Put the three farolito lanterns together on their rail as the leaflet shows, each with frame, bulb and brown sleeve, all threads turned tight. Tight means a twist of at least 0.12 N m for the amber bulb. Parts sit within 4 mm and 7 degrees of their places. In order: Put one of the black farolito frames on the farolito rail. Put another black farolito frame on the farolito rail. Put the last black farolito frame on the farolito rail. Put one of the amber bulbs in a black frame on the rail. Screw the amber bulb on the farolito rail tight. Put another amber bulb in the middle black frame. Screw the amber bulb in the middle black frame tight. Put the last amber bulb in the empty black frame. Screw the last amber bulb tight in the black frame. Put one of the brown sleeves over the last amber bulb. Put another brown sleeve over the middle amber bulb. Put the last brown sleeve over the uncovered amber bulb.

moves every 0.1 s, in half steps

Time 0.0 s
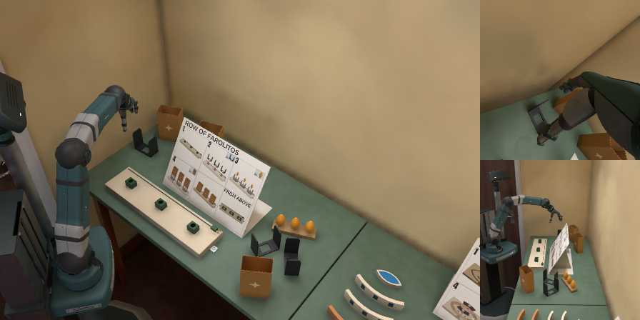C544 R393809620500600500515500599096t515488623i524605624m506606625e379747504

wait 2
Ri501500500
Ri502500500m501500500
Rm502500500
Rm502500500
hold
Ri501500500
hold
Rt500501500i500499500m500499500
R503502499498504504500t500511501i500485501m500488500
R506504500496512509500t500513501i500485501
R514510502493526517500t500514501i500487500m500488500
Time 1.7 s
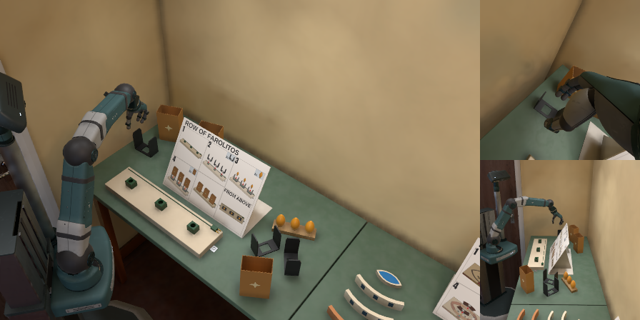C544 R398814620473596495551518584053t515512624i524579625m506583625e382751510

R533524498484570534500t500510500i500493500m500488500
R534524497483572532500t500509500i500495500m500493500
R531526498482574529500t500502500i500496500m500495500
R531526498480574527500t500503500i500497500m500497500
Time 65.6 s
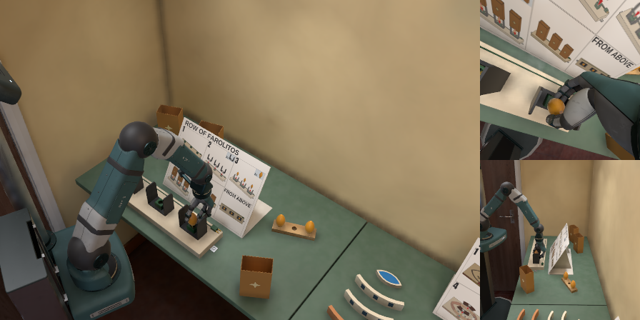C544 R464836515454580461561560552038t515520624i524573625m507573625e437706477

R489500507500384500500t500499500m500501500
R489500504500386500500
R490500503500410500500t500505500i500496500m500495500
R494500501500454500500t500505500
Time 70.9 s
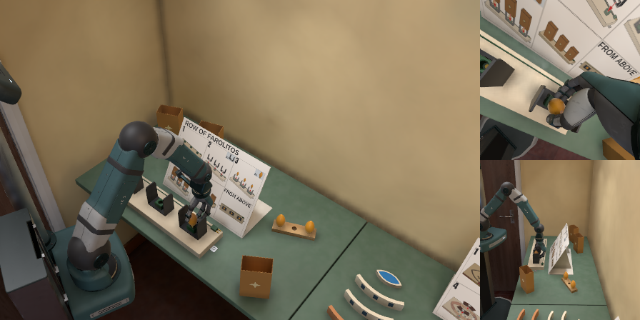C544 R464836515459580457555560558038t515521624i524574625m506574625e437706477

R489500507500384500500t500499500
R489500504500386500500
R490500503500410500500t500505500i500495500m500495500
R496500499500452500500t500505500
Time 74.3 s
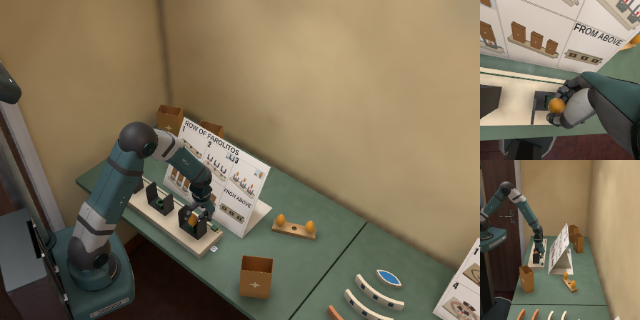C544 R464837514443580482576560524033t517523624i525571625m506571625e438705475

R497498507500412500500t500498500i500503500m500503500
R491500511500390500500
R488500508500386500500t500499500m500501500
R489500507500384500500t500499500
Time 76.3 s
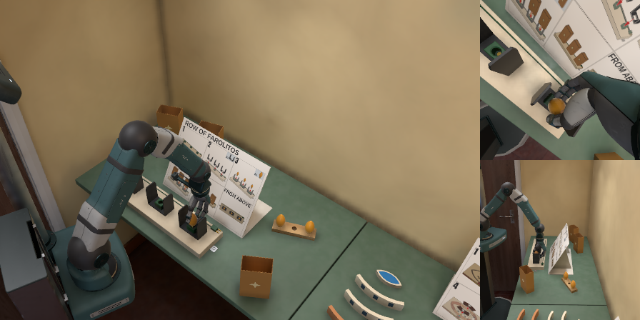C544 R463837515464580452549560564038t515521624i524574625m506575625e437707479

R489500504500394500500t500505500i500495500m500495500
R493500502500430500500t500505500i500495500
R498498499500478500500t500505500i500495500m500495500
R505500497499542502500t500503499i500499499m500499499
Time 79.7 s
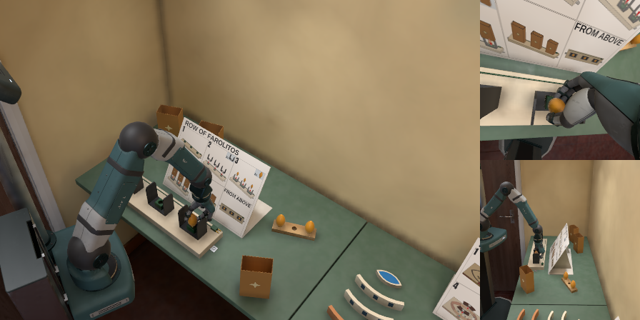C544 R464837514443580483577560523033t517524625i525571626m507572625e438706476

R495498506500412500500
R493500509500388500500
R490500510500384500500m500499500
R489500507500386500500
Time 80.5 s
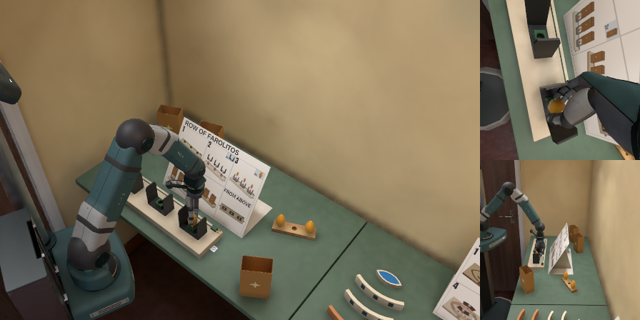C544 R463837515498580440504560580034t515523625i524571626m506573626e435707480

R511500496500592500500t501510498i499496499m500495499
R512500494500612500500t502511497i499495498m500493498
R512500492500616500500t501512497i499493498
R509500489500614500500t501513497m500493498
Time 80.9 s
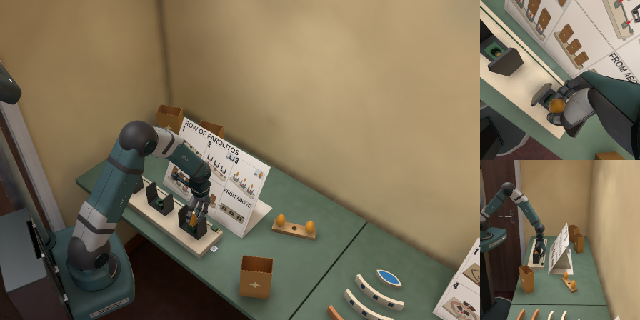C544 R463837515458580457556560557032t516525624i524571625m506572625e437707478

R507498488500608500500t500510498i499494499m500495499
R505498491500570500500t500503500i499498500m500498500
R502498494500522500500t500499500i500501500m500501500
R499500502500458500500t499497500i500503500m500503500
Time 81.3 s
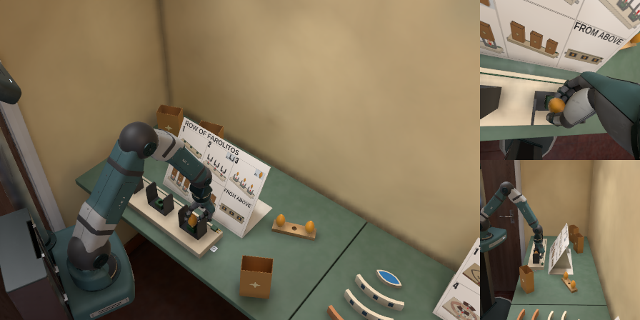C544 R464837514442580483577560523034t517524625i524573625m506573625e438706476

R495500506500410500500
R493500509500386500500
R490500510500384500500m500499500
R489500507500386500500
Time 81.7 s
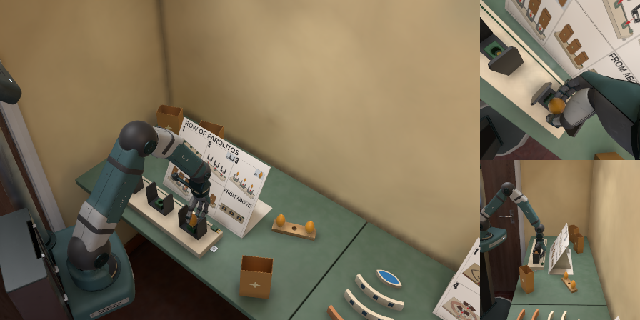C544 R463837514463580452549560563039t516521624i525575625m506575625e437707479

R489500504500394500500t499505500i499495500m500495500
R492500501500430500500m500495500
R498498499500478500500i500495500m500500499
R505500497500540500500t500501500i500499500m500499500
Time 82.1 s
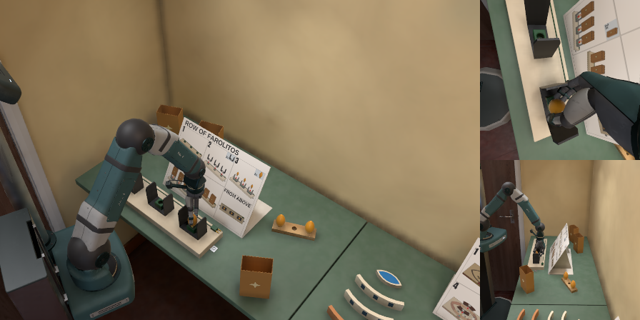C544 R463837515498580440504560580034t515523625i524572626m506573626e435707480

R511500496500590500500t500507498i499497499m500495499
R512500494500612500500t501511497i499494498m500492498
R511500493500616500500t501512497
R509500489500616500500t501512497i499493499m500492498
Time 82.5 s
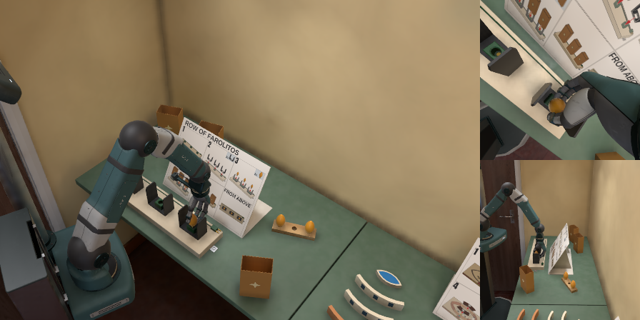C544 R463837515458580457556560558032t516525624i524571625m506572625e437707478

R507498488500608500500t500510498i499495499m500494498
R505498491500570500500t500503500i499498500m500498500
R502498494500522500500t499499500i500501500m500501500
R499498502500458500500t499497500i500503500m500503500
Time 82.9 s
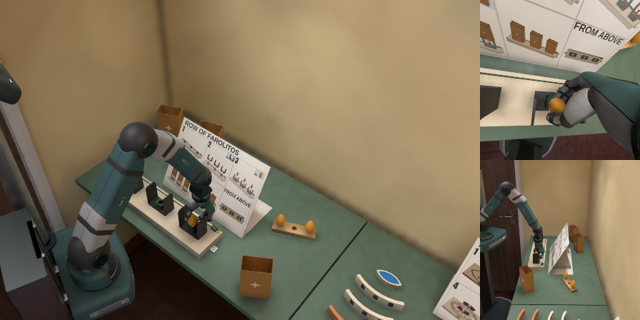C544 R464837514443580483577560523034t517524625i525572625m507573626e438706476

R495500506500408500500
R493500509500386500500
R490500510500384500500m500499500
R489500507500386500500m500499500
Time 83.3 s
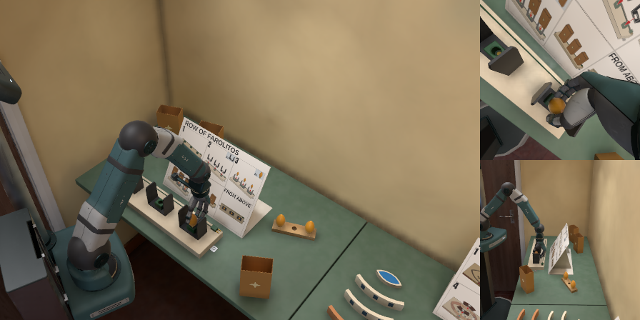C544 R463837515469580449542560568038t516522624i525575625m507575625e437707479

R489500504500394500500t499505500i499495500m500495500
R492500501500430500500m500495500
R498500499499478502500i499495500m499500500
R505500497499540502500t500501500i500499500m500499500
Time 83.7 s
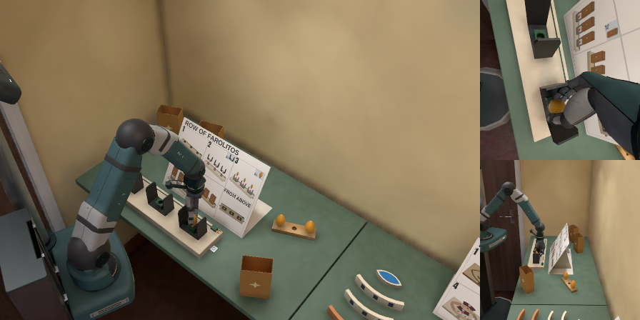C544 R463837515497580440504560580034t515524625i524572626m506573626e435707481

R511500496500590500500t500507498i500497499m500495498
R512500494500612500500t501513497i499494499m500491498
R510500490500616500500t501516496i499492498m500490497
R509500489500614500500
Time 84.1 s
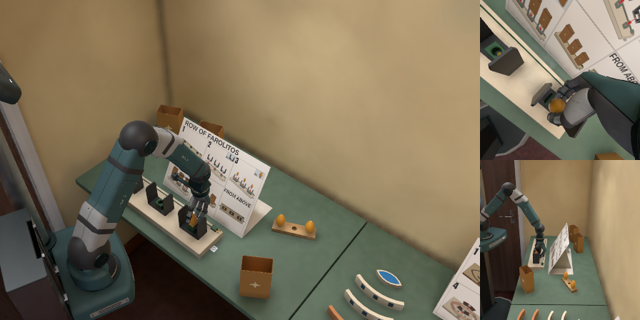C544 R463837515459580456555560558032t516525624i524571625m507573625e437707478

R507500488500606500500
R505500491500568500500
R502498494500528500500
hold
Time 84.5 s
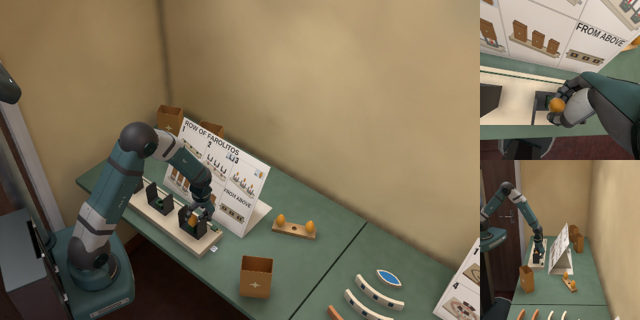C544 R463837514443580482576560524032t516525624i525571625m507572625e438706476

hold
Rt500511497i499494499m499494498
R501500498500494500500t500504500i499498500m500498500
R499500502500456500500t500499500i500501500m500501500
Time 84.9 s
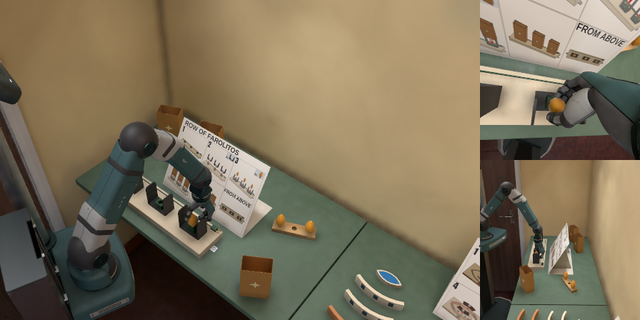C544 R464837514444580480575560527033t517524625i525572625m507573626e438706476

R496500505500414500500t500497500i500503500m500503500
R492500507499390502500i500503500m500503500
R489500507500386500500
R489500507500386500500m500499500
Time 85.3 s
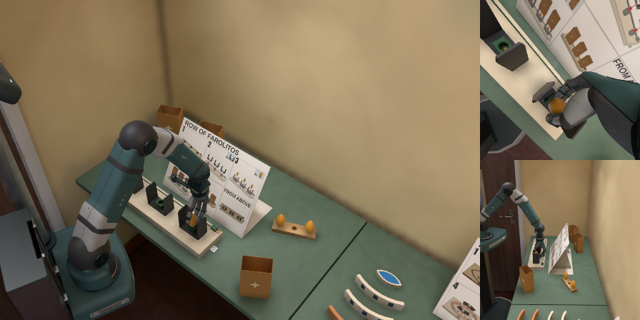C544 R463837514474580446535560572039t517522624i525575625m507576626e437707479

R489500504500392500500t498505500i499495500m500494500
R493500502500430500500
R497498500500478500500i499495500m500499500
R505498497500542500500t499501499i500499500m500498499
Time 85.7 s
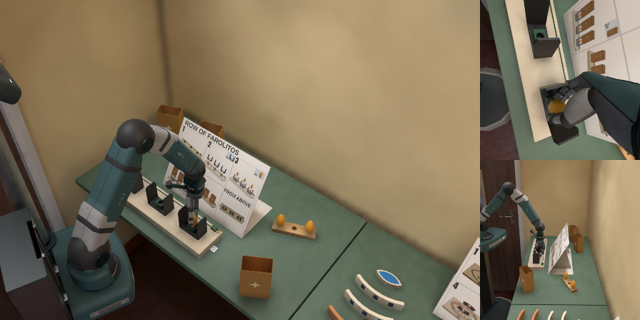C544 R463837515496580440506560580034t515524625i524572626m507574626e435707481

R511500496500590500500t500507498i499497499m500495498
R512500494500612500500t501512497i499494498m499491497
R512500492500616500500t502516496i499491498m499489497
R509500489500616500500
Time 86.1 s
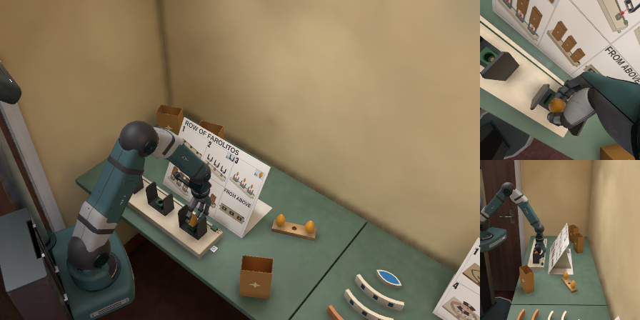C544 R463837515454580461561560552031t516525624i525571625m506572625e437707478

R507498488500608500500t501511497i499494499m500493498
R505498491500570500500t499504500i499498500m500498500
R502498494500522500500t499499500i499501500m500502500
R499498502500460500500t499497500i500503500m500504500
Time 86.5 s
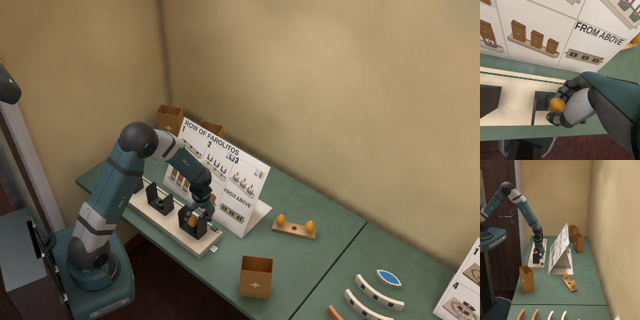C544 R464837514443580483577560524034t517524625i525572626m506573626e438706476

R495500506500410500500
R494500508499386502500
R491500508499384502500m500499500
R489500507500386500500
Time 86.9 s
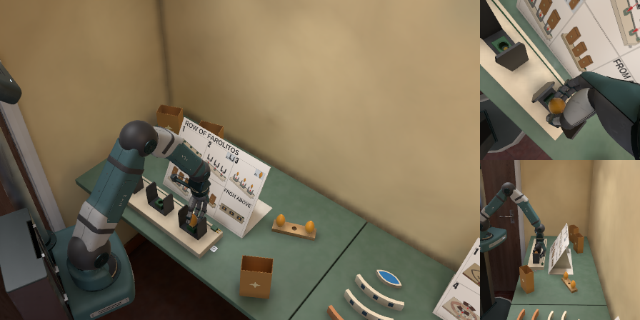C544 R463837514468580449542560568038t516522624i525575625m506576625e437707479

R488500503500394500500t499504500i499495500m500495500
R492500501500430500500m500495500
R497500500500478500500t499504500i499495500m500500499
R505500497500542500500t500502499i500499499m500498499
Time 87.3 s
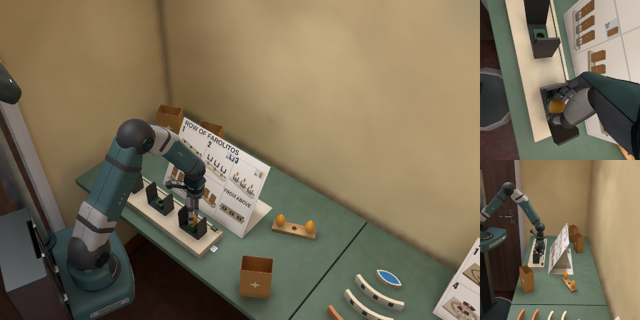C544 R463837515497580440504560580034t516523625i524571626m506573626e435707481

R511500496500590500500t500508498i499497499m500495498
R512500494500612500500t501510498i499495499m500493499
R512500492500616500500t501511498i499493499m500492498
R509498489500616500500t500512497
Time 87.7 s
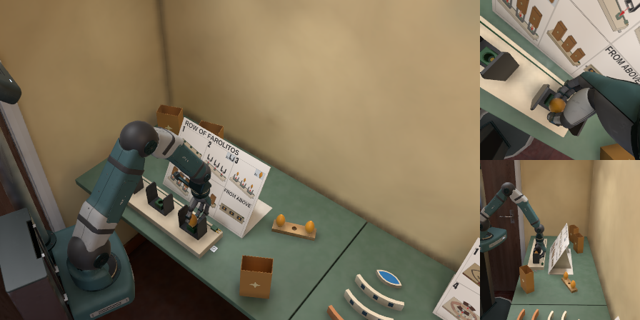C544 R463838515454580461561560551032t516525624i524572625m506573625e437707478

R508498486500608500500t500510498i499494499m500494499
R506500489500570500500t500503500i499498500m500498500
R502500494500522500500t499499500i500501500m500501500
R499498502500460500500t499497500i500503500m500503500
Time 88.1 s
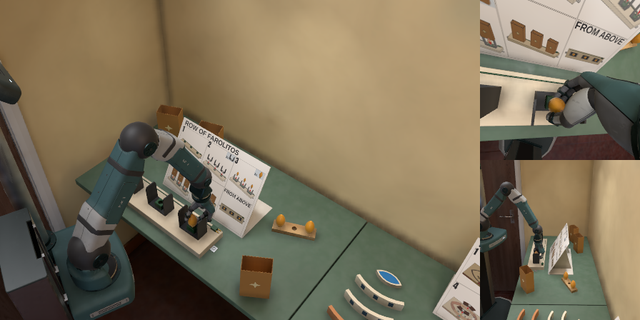C544 R464837514443580481576560525035t517524624i525573626m507574625e438706476

R495498506500410500500
R493500509500386500500
R489502507500384500500m500499500
R488500506500386500500
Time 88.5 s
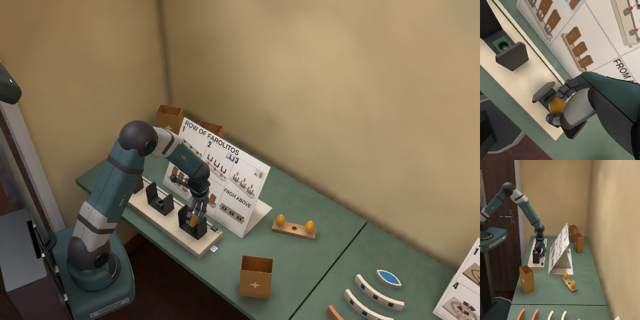C544 R463838514474580446535560572038t517522624i525575626m507575626e437707479

R489500504500394500500t499505500i499494500m500495500
R493500502500430500500t499504500m500499500
R498500499500478500500t499504500i499494500
R505498497500540500500t499502499i500499499m500497499
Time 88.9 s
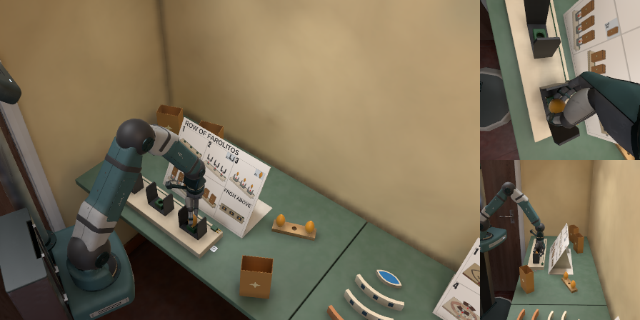C544 R463837515495580440507560580034t516524625i524571626m507575626e435707481

R511500496499588502500t499508498i499496499m500494498
R512500494500612500500t501512497i499493498m499491497
R512498492500616500500t501514496i499491498m499490497
R510498487500616500500
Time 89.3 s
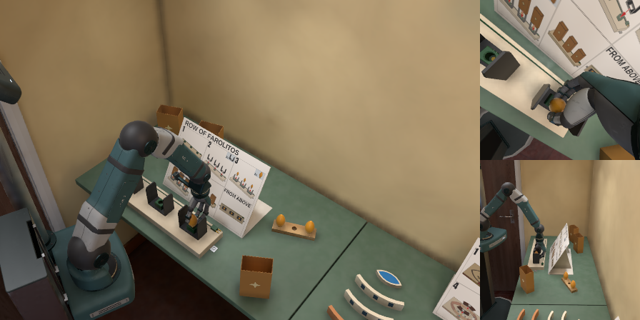C544 R463838515459580456555560558032t516526624i524572625m506574625e437707478

R510498487500608500500t500513497
R506498489500570500500m500491498
Ri498491498
hold
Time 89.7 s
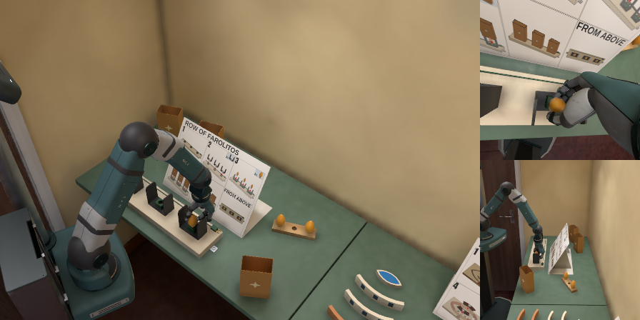C544 R463838514443580482576560524032t517526624i525571625m506573625e438706476

hold
R501498496500502500500t499507498i499496499m500496499
R502496497500496500500t500501500i501500500m499500500
R500496500500458500500t500498500i500502500m500502500
R496498505500414500500t500497500i500503500m500503500
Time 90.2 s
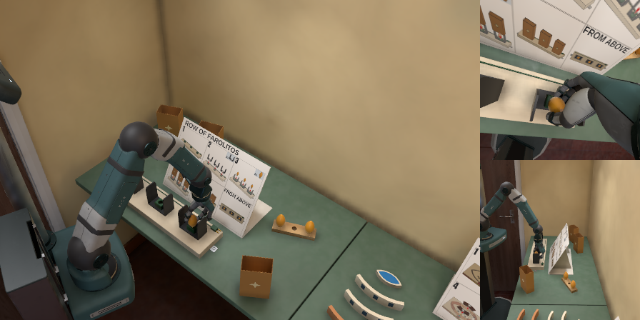C544 R463837514448580471570560539035t518524624i526574626m506574625e438706476

R493500509499390502500
R491500508499386502500
R489500507500386500500m500498500
R490500503500394500500t497504500i498494500m500495500
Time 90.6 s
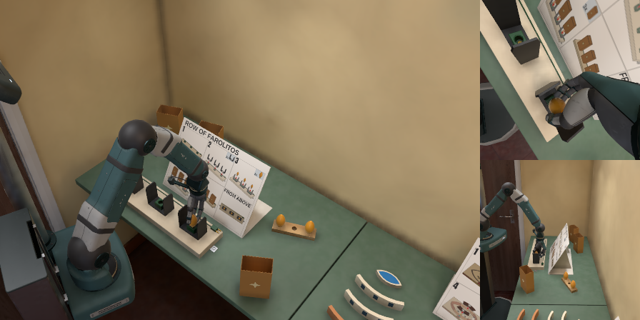C544 R463837515486580442519560578038t518522624i526575625m506575625e436707480

R493500499500430500500m500495500
R498500499500480500500i499494500m501500500
R504498498500542500500t500502499i499498499m500498499
R509498495500590500500t501508498i499496499m500495498
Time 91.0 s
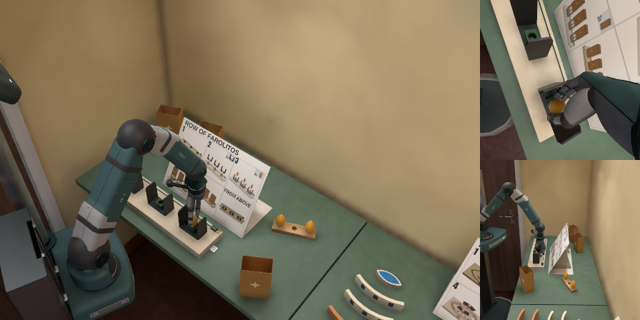C544 R463837515485580442520560577034t515524624i524572626m506574626e435707480

R512500494500612500500t502512497i499493498m500491497
R512500492500616500500t502513497i499492498
R510498487500616500500t501513497i499491498m500491498
R507498488500608500500t500510498i499494499m499494499
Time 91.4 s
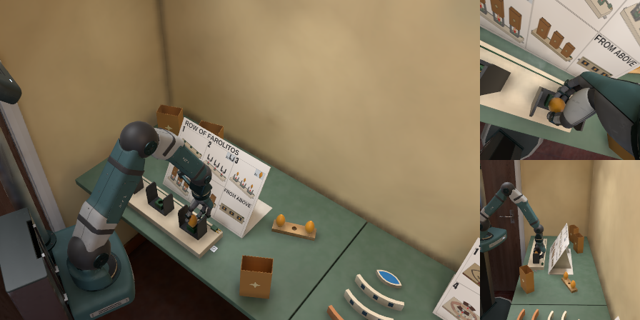C544 R463837514447580471570560538032t517526624i525572625m507573625e438707477

R505498491500570500500t499503500i499498500m500498500
R502498494500522500500t499499500i500501500m500501500
R500498500500460500500t499498500i500502500m500502500
R495500506500410500500
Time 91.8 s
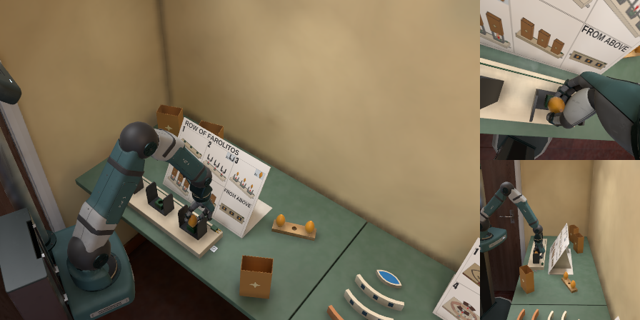C544 R464837514445580477574560531036t517524624i525575625m507575625e438706476

R493500509500386500500i499500500
R490500510500384500500
R488500506500386500500
R489500501500394500500t499503500i499494500m500495500
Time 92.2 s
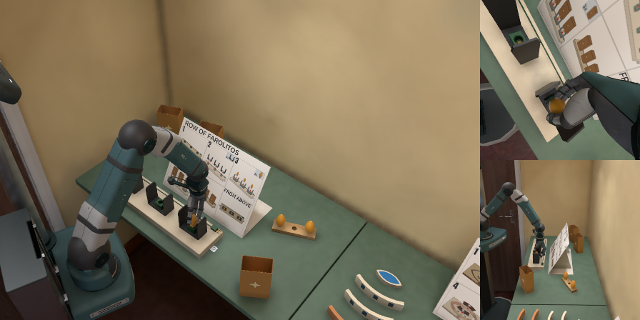C544 R463837514485580442520560578037t516524624i524575625m506576625e436707480

R493500499500430500500m500499500
R497498500500478500500t499503500i499500500
R504498498500542500500i500498499m500498499
R511500496500590500500t500508498i499495499m500494498
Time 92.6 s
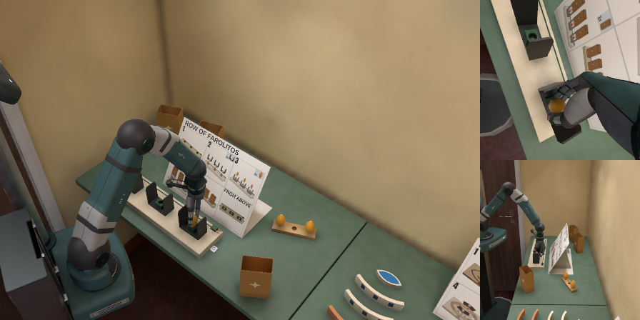C544 R463837514485580442520560578034t515525624i524573625m506575626e435707480

R512500494500612500500t501512497i499492498m500491497
R512500492500616500500t502513497i499492499
R509498489500616500500i499491498m500492498
R508498486500608500500t501509498i499494499m500494499
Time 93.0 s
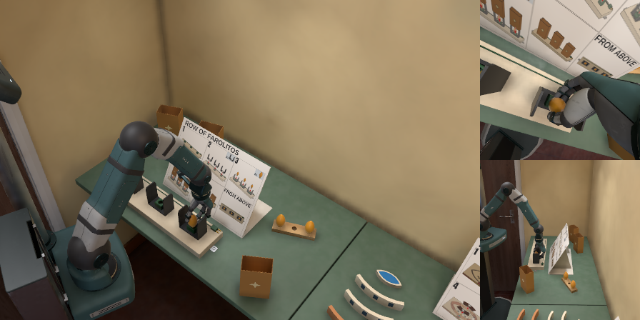C544 R463837514447580471570560538032t516526624i525573625m507574625e438706477

R506498489500570500500t500503500i499498500m500498500
R502498494500524500500t500499500i499501500m500501500
R499500502500460500500t500498500i499502500m500503500
R495500506500410500500
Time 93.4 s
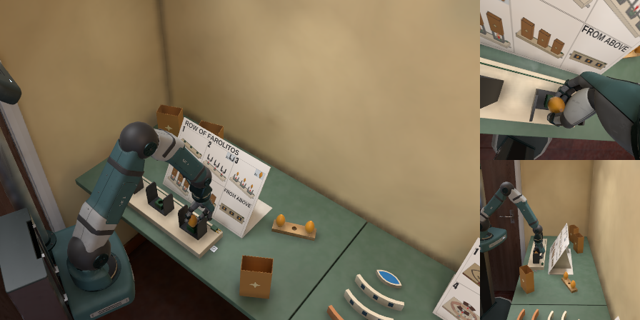C544 R464837514447580472570560538037t515524624i524576626m507576625e438706476

R493500509499388502500
R490500510499386502500m500498500
R489500507500386500500
R490498503500392500500t500504500i500494500m500495500
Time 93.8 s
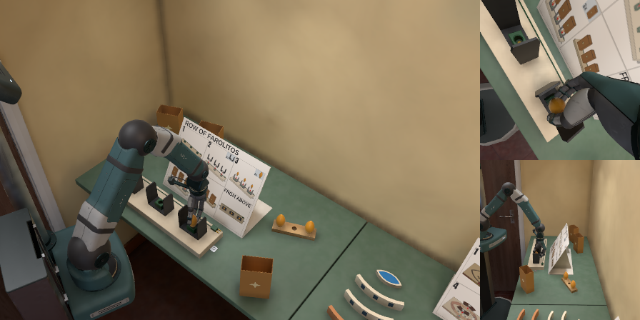C544 R463837514479580443527560575037t515524624i524576626m507575625e436707480

R493498499500430500500m500501500
R496500499500478500500t500501500i500499500m500499500
R504500498500540500500t500504499i499498499m500496499
R511500496500590500500t500510497i499495498m499493498
